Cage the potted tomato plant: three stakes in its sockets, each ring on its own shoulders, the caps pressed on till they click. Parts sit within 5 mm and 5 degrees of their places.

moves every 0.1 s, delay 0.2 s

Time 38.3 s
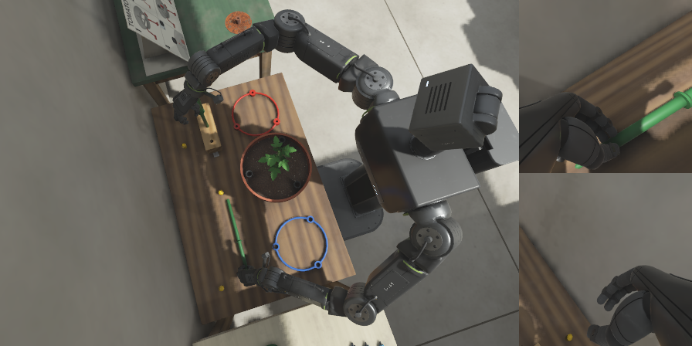C576 R442719352500600500416500446026t513520604i520559605m505558605r492534556l482533550e520689408 L484811225494597522596500527007t513469604i520451605m505449605r492466548l482466543e575734208

L500501491t501492497i499502499m500503499r500499500
L500501498499500500500t501497499i500501500m500501500
Lt501497499i499502499r500500501
Lt499506503i500501501m501500502r500502508l501502507
Lt499504503i500502501m501501502
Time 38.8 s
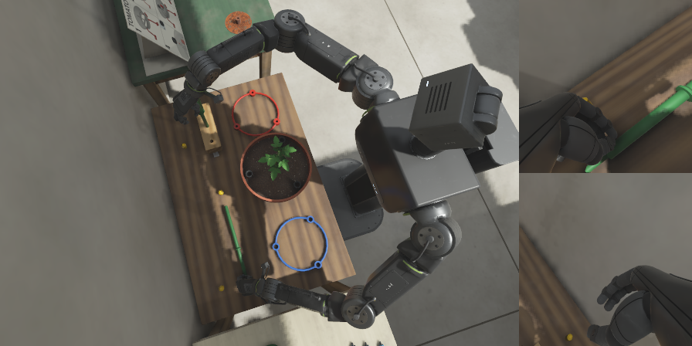C576 R442719352500600500416500446026t513520604i520559605m505558605r492534556l482533550e520689408 L483811218495598520597500524000t514460601i520453604m505455603r491464547l482465543e573731207

Li501503501m500502502
L502502500t499502502i500504500m500502500
Lt499504501i500502499m500499499
Lt499510501i500495500m500493500
Lt499518501i501486500m500486500
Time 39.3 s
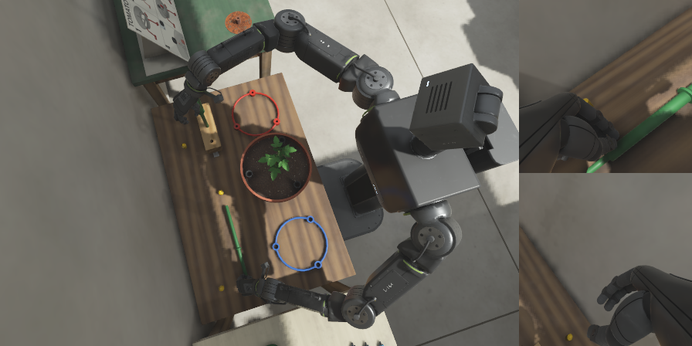C576 R442719352500600500416500446026t513520604i520559605m505558605r492534556l482533550e520689408 L483810218495598520597501524000t513462604i520455606m505455606r491466555l482467550e573731207

Lt499520501i500485500m500485500
Lt499521501i499489499
hold
Lt500503500
hold
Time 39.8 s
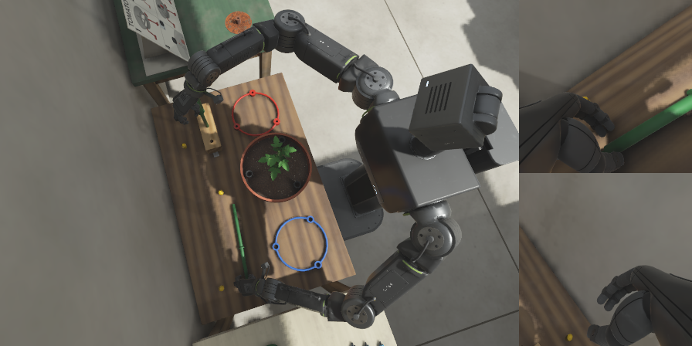C576 R442719352500600500416500446026t513520604i520559605m505558605r492534556l482533550e520689408 L483811218495598520597500524031t513483604i520440605m505439605r491466555l482467550e573731207

L501493504e498496497
L498481510498500499500t500499500
L495475524495499498500
L489479543492497498500
L484487559489496497500
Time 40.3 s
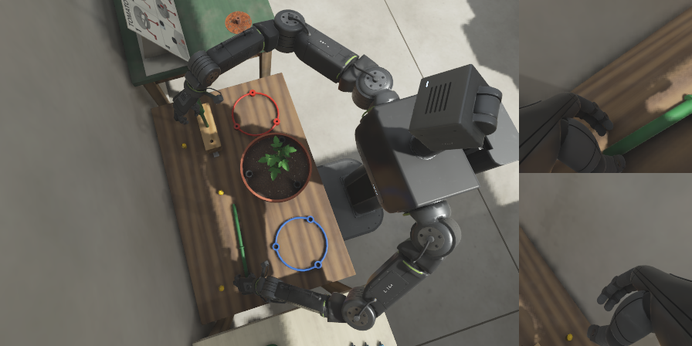C576 R442719352500600500416500446026t513520604i520559605m505558605r492534556l482533550e520689408 L483808220496598519597500524033t513484604i520439605m505438605r491466555l482467550e573730206

L481494569487495497500
L481498568487495497500e466513549
L484499560488495497500e468508548
L488498545491496498500
L494498527494498499500
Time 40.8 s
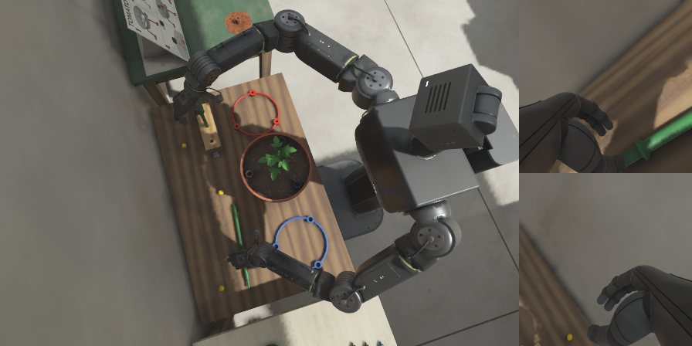C576 R441719352500600500416500446026t513520604i520559605m505558605r492534556l482533550e520689408 L476805243499600504596499529033t513483604i520439605m505438605r491466555l482467550e566734216

hold
L500499504
hold
hold
hold
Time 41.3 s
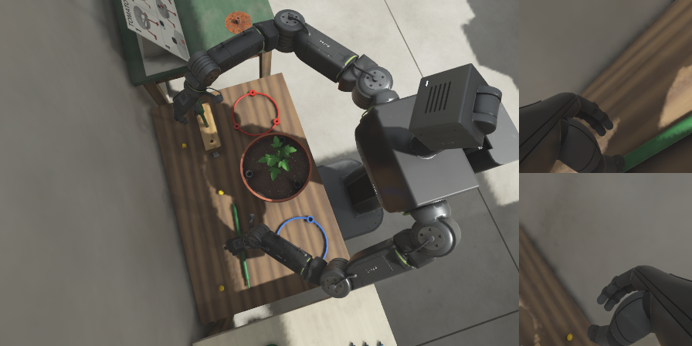C576 R442719352500600500416500446026t513520604i520559605m505558605r492534556l482533550e520689408 L474804252501600497595500532032t513483604i520439605m505438605r491466555l482467550e559736226

hold
L508504502501505500500
L513509504501509500500t500498500i500502500m500503500
L515519505501510500500t500496500i500504500m500505500
L512525504501509500500t500496500m500505500
L508521502t500496500i500504500m500505500
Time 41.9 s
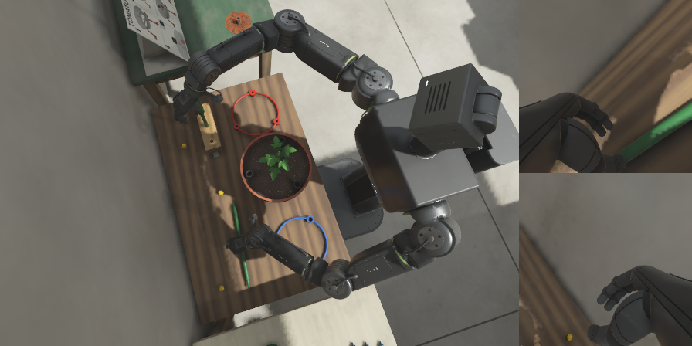C576 R442719352500600500416500446026t513520604i520559605m505558605r492534556l482533550e520689408 L476806253501600497596500526030t513482604i520440605m505440605r491466555l482467550e560736225

L504512501t500496500i500504500m500505500
Li500504500m500505500
Lt500496500i500504500m500505500
Li500504500m500505500
Lt500496500i500504500m500505500
